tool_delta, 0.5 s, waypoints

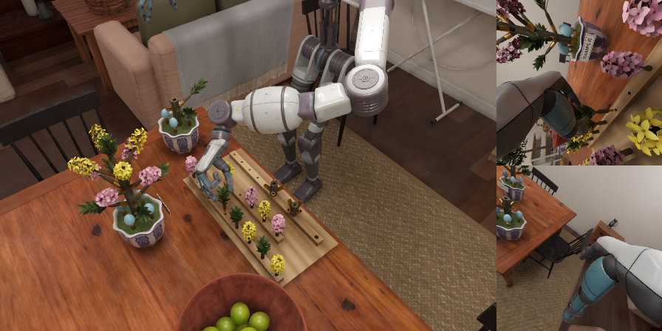R -385 752 1527, 0 100 0, -75 0 -66, 119, tips 21 -14 152, 30 130 154, 6 130 155. L -96 951 704, 42 70 -57, 80 0 59, 23, tips 21 -27 153, 22 -87 154, 9 -55 83. Base. Camera 1866, -1 76 65, 100 1 0

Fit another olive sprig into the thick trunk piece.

R500499500 L490499385508487528485t500496499i500503499m500500500 B500500500
